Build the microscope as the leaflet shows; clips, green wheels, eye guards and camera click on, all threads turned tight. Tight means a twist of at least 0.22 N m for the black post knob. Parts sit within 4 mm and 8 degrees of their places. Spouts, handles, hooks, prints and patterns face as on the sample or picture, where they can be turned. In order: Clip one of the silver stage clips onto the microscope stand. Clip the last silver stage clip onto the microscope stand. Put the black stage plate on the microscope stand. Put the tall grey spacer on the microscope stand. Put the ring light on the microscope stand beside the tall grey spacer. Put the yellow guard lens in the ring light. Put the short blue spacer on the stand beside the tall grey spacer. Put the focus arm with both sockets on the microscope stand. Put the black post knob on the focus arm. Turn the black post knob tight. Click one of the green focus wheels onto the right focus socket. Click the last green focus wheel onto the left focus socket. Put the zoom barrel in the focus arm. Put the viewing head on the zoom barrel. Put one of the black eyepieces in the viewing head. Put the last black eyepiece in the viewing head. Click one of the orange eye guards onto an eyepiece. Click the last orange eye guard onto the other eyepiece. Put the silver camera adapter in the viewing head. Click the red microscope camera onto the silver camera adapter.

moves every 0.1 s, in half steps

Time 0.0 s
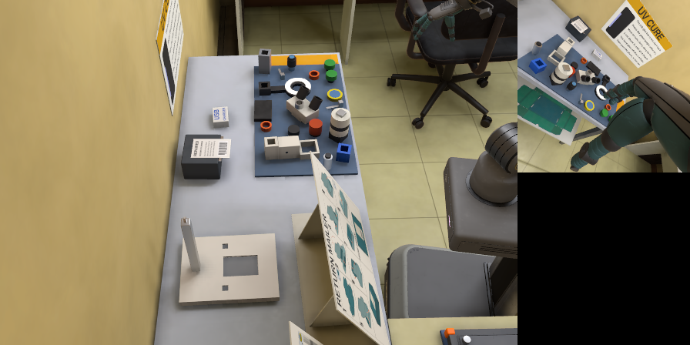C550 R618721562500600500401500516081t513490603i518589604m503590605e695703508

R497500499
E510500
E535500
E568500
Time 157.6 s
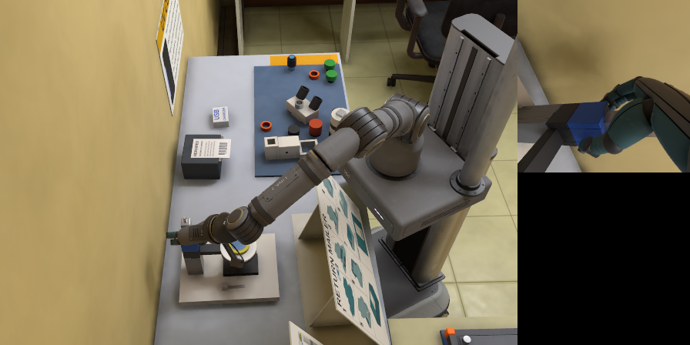C550 R453763424479585548402484486052t513506605i517570605m503570605e550697446

hold
Rt500501500
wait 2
R503484489
R507468475
R510448468
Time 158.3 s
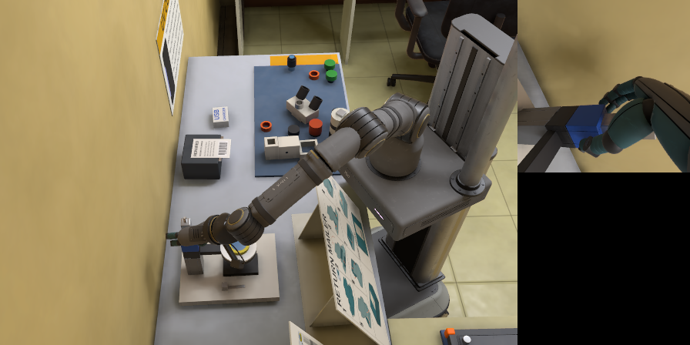C550 R453762422479585548402484486051t513507605i518571605m503571605e550697446

R508436477500498500500
R504418501500494500500
R498404530502490499500t500497500i500504500m500504500
R499412567502482499500
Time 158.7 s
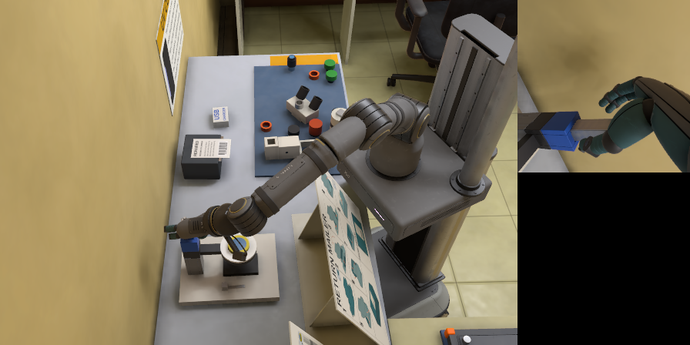C550 R454747420477585548403483482052t513507605i518571605m503571605e552691449

R501434596503476497500t500497500i500504500
R509466616503470497500
R515492625505468496500
R520516627505466496500
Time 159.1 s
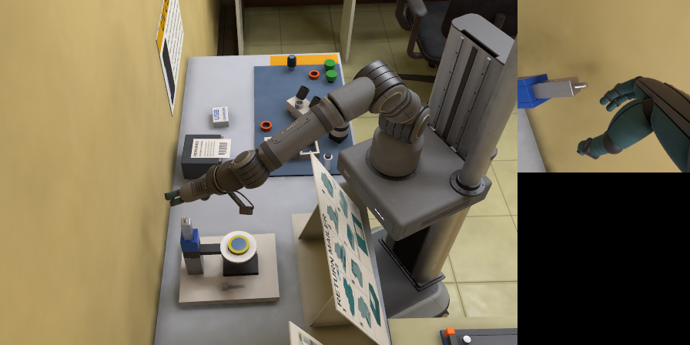C550 R454739436471584545406485468058t513504605i518575605m503574605e559677462

R526530626503466497500
R529536623503466497500
R534540617503466497500
R534538603505470496500e526488509
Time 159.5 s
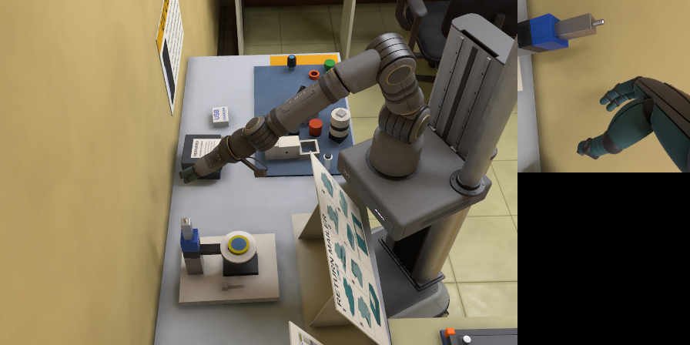C550 R459745461462583540417487446059t513504605i518575605m503575605e565670473

R531534587503474497500e519498488
R527526578504476499500e511502487
R527526588504474499500e499500502
R532532605504468499500
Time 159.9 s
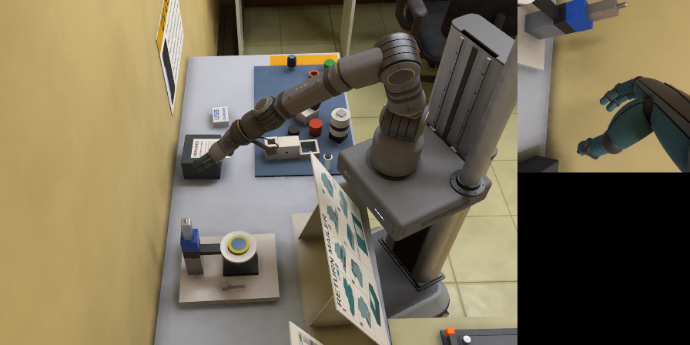C550 R465750476456583535427490433059t513504605i518575605m503575605e568670472

R538538616506464498500
R541540619506462498500
R547540613506460500500
R556542609504460501500
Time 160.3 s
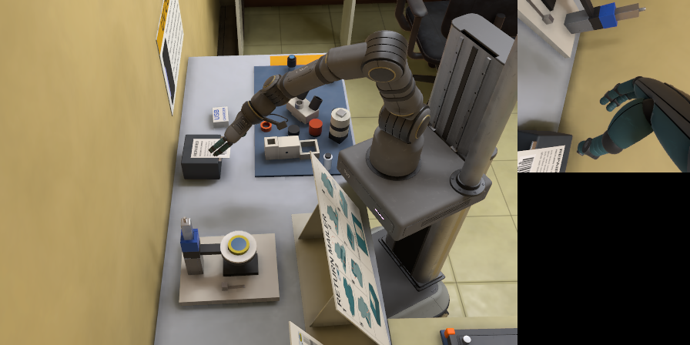C550 R472757497449582527444493417059t513504605i518575605m503575605e561671475

R567542601504460501500
R576542597504460501500
R586542588504460501500
R593542577504460501500e440536544
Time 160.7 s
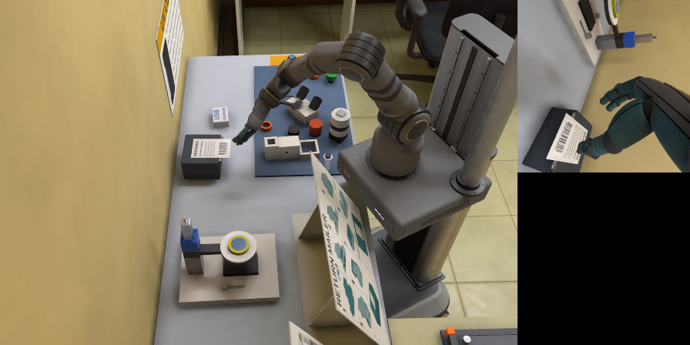C550 R483764512443581517464495407059t513504605i518575605m503575605e549676482

R600542567504460501500
R606542559506460500500
R606540549504462501500
R603538539504464501500
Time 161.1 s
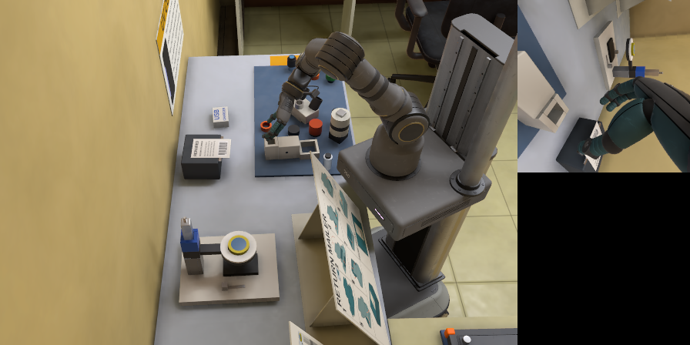C550 R504772525439579504491498400059t513504605i518575605m503575605e541682491

R590536522502470501500
R573534506502474501500
R544530496502484501500
R517528495
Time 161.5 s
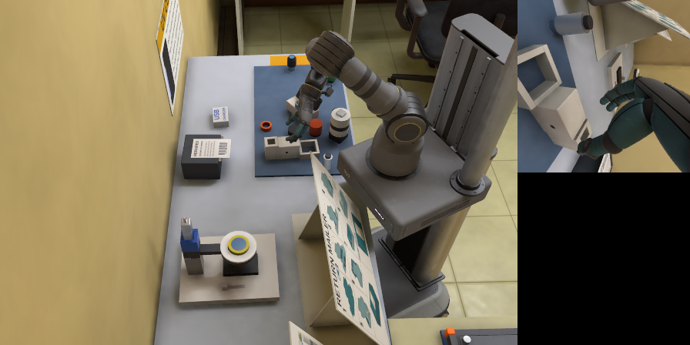C550 R518778527438578495507499400059t513504605i518575605m503575605e537687499

R501520496
hold
hold
hold
hold
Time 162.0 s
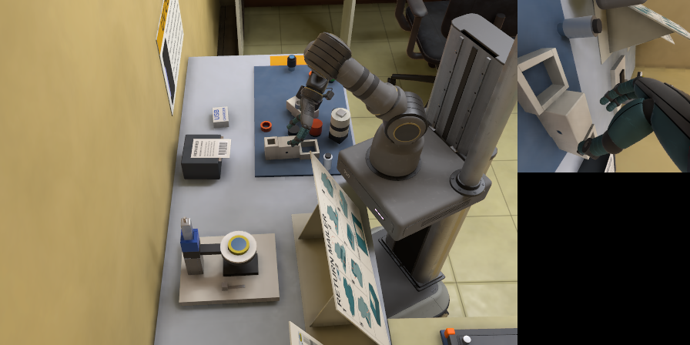C550 R518781527438579495508500400059t513504605i518575605m503575605e536688499

hold
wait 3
R493512498e487514498
R489526497e482522501
R482538497
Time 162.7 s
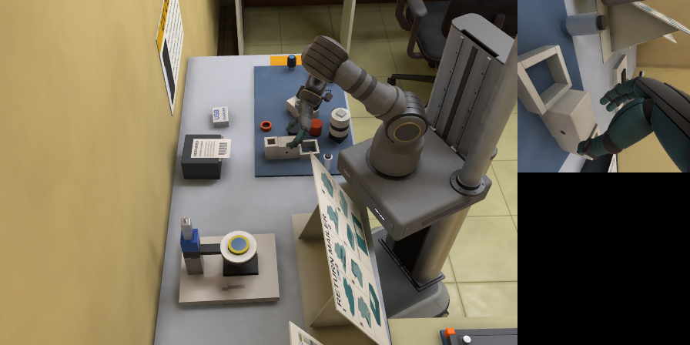C550 R517784527439579495508500400059t513504605i518575605m503575605e534690499

R482540497500498500500
R487532498
R489524499
hold
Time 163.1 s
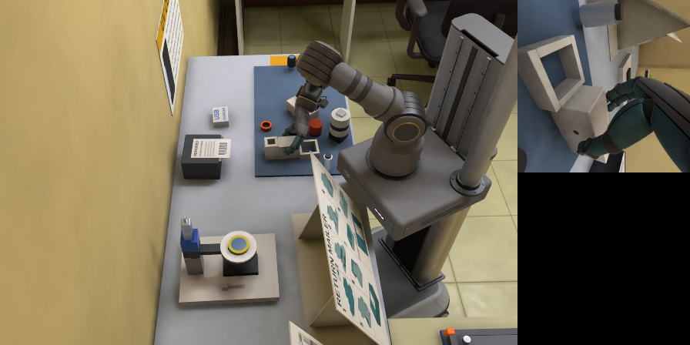C550 R514789526439579494509500400059t513504605i518575605m503575605e531694501

hold
hold
Rt500501500i500497500m500497500
Rt500503500i500495500m500495500
hold
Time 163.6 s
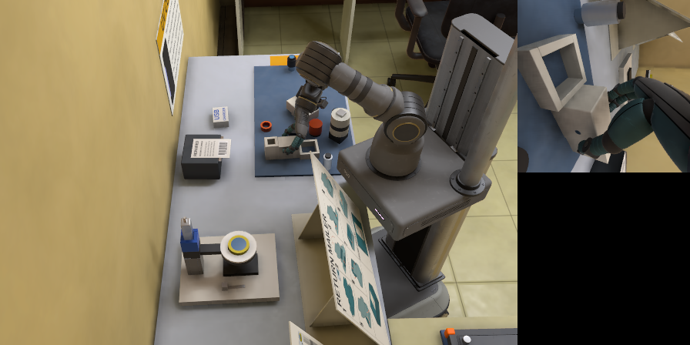C550 R514789526438579494509500400054t513505605i518572605m503571605e531695501

Ri500495500m500495500
Rt500503500i500495500m500495500
Ri500495500m500495500
Rt500503500i500495500m500495500
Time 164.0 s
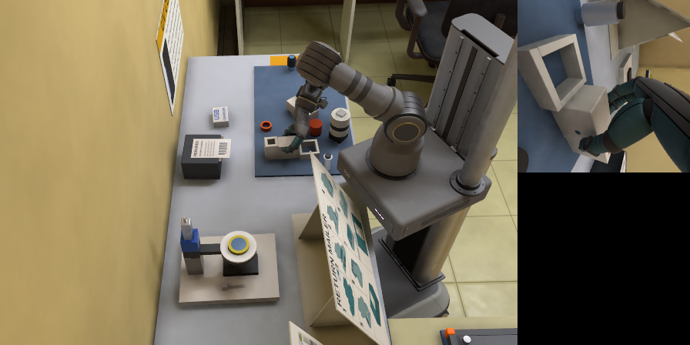C550 R514789526438579494509500400046t513508605i518566605m503566605e531695501

Rt500503500i500495500m500495500
Rt500503500i500498500m500501500
R498500501t500504500i500501500
Rt500505499i500496499m500498499
Rt501517497i500487497m501492498
R499500498t502528493i499479495m501488497
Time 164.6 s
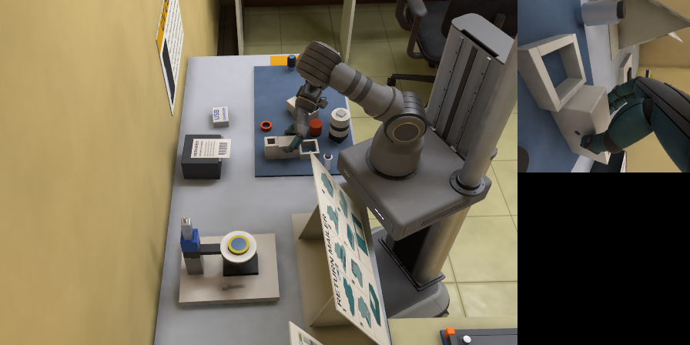C550 R514790526438579494509500400040t513512604i518563605m503564605e531695501

Rt502531491i499478494m500489497
Rt502532491i499477494m500488497
Rm500488497
hold
Rt503533490
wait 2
R498484501
R495466497
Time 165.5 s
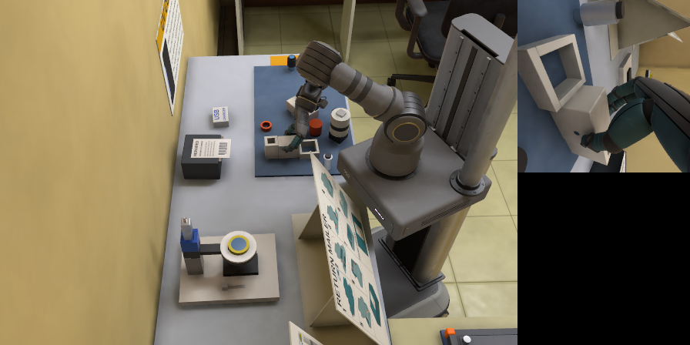C550 R514788526439579494509500400038t513512605i518562605m503563605e531694501

R482450487
R465442473
R445436453
R429430435500502500500
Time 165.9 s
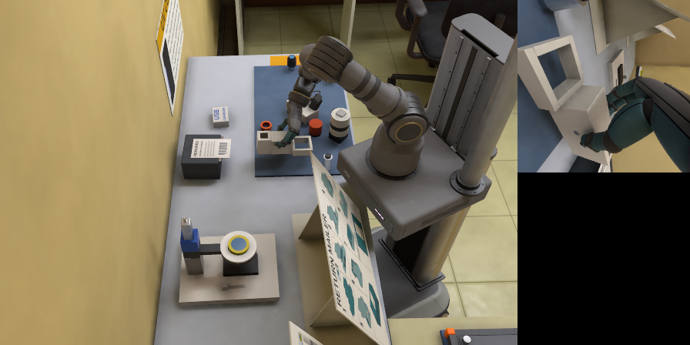C550 R509780522439579494509500400038t514512605i518562605m503563605e536687494

R425428422e553446431
R427428413e560450435
R432430407500500500500
R435430404
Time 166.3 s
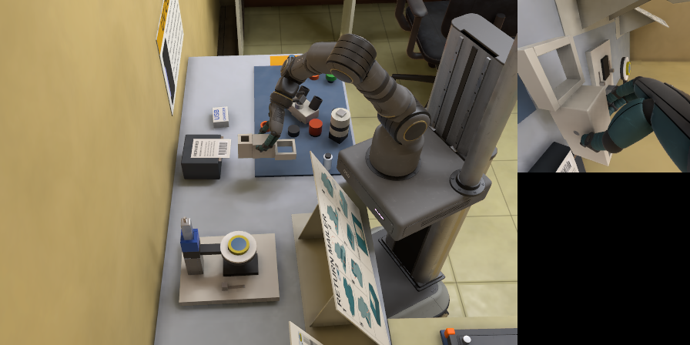C550 R494766505439579495508500400038t514512605i518562605m503563605e547678483

R440430401
R446432399
R447432397500502500500t501532490
R449432396
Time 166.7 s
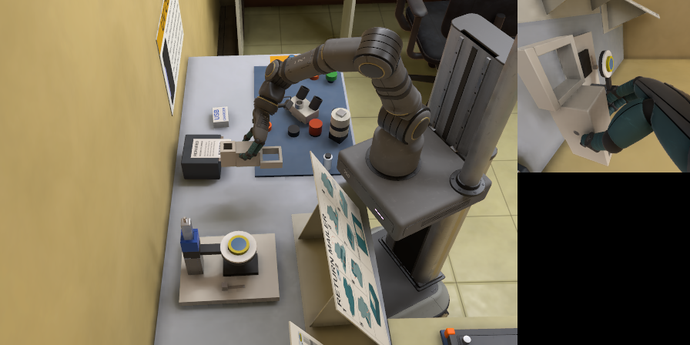C550 R484754487439579496507501400038t514512605i518562605m503563605e559671478

R451432394
R453434393
R456434392
R458434391
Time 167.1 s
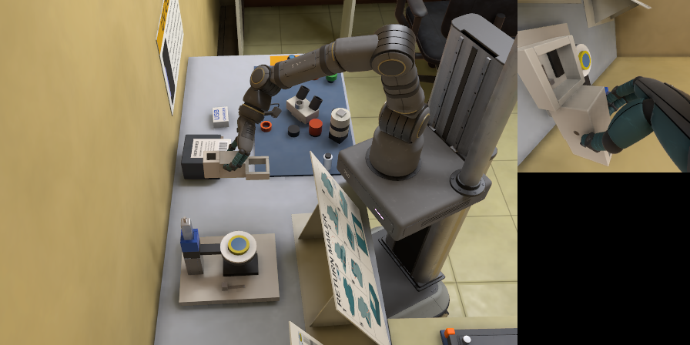C550 R476742467439580496507501400038t514512604i518562605m503563605e567668477

R460434389
R462436388
R465436387501502502500e501512460
R468438389
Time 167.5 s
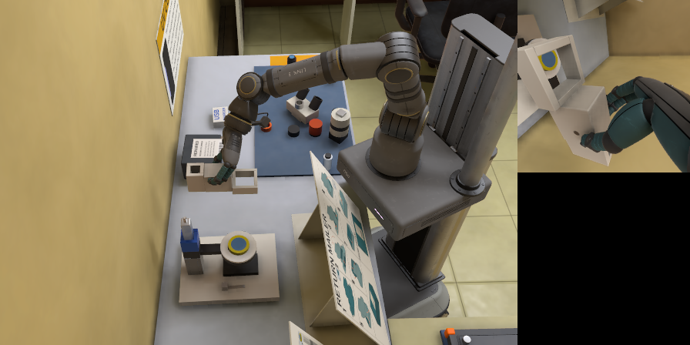C550 R469731447439579497506501400038t514512604i518562605m503563605e568669472

R474440387
R476450395498500501500
R482474407t500532491
R487502427
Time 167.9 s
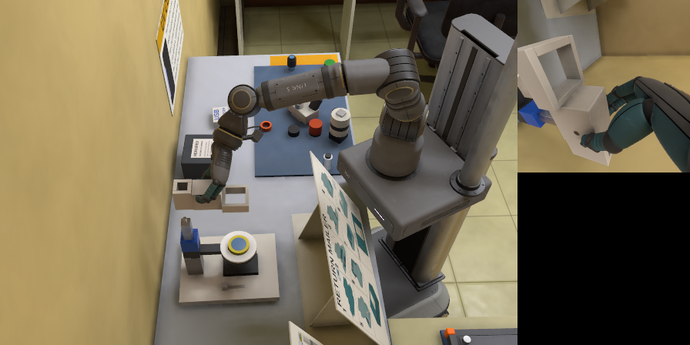C550 R465724430439579497506501400038t514512605i518562605m503563605e566673464

R493520454
R496524480
R499518496
hold
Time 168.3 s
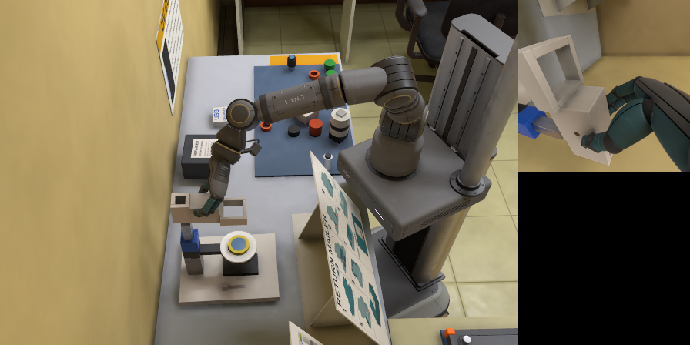C550 R464728424439579497506501400038t513512605i518562605m503563605e565675461

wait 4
R501496502
hold
hold
R501500502
R502504501502500501500
